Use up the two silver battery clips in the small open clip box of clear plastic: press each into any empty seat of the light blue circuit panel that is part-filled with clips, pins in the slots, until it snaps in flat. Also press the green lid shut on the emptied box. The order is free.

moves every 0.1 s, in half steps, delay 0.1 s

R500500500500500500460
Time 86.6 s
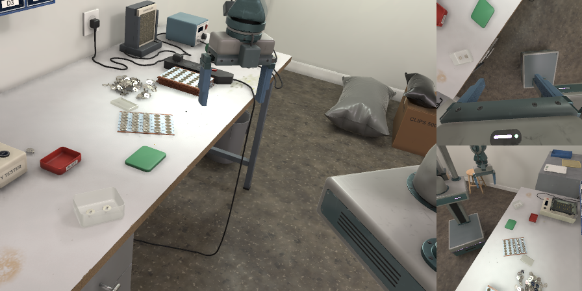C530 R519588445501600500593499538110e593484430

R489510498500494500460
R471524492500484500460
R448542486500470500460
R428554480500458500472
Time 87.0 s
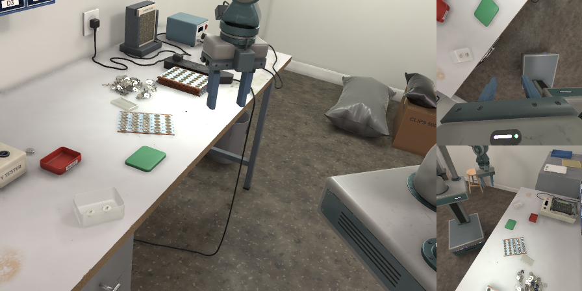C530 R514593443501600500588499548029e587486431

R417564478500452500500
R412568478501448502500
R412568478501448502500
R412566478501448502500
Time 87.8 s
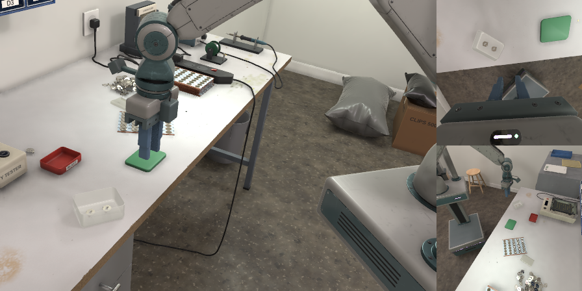C530 R478620434501600500533500594026e553515436

R423572480501450502500
R435572485500454500500
R456564490499466503500
R475550495499482503500
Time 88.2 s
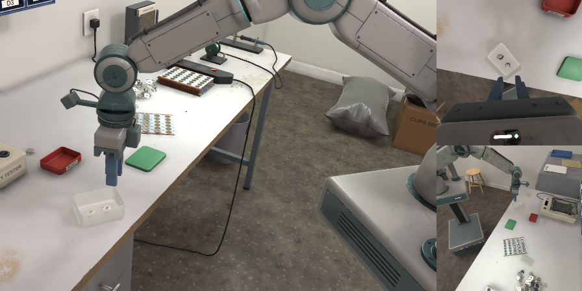C530 R464637430500600500500500600026e542535436

R491530497501494502500
hold
R500502500
hold
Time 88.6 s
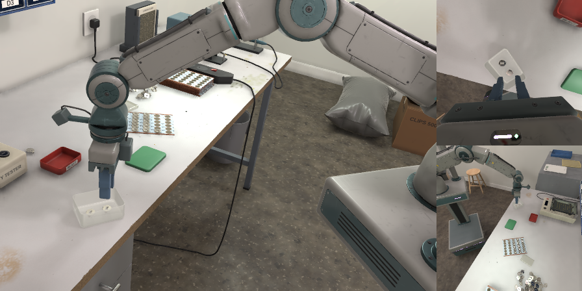C530 R464639430500600500499500600026e541538435

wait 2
R498518501500502500500
R498536501500504500500
R498548501500504500500
R499544498
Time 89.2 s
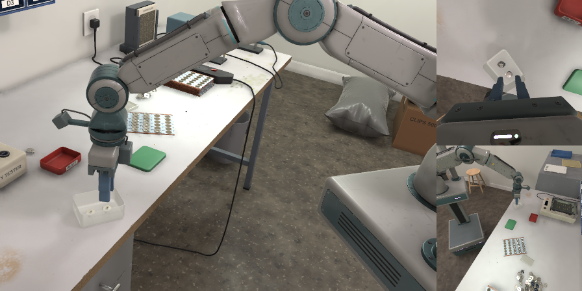C530 R463645430500600500501500600026e539542435

R500534500498502501500
R500524500
hold
R500504500
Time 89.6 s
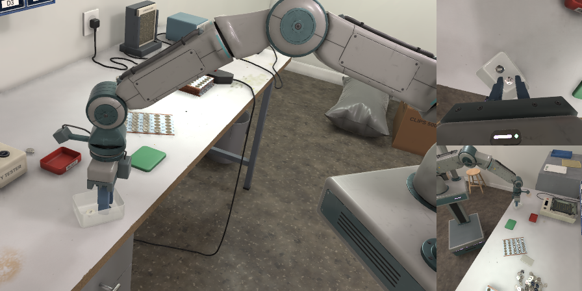C530 R463650430500600500502500600026e538546435

R500500500
hold
R502500499500500500487
hold
hold
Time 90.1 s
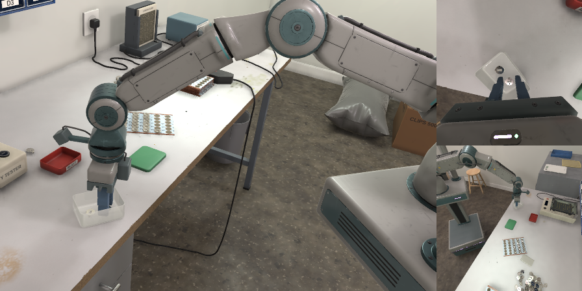C530 R463651430500600500502500600020e538546435

hold
R500496500
R500478500500500500492
R501456502
R500434504500504500500
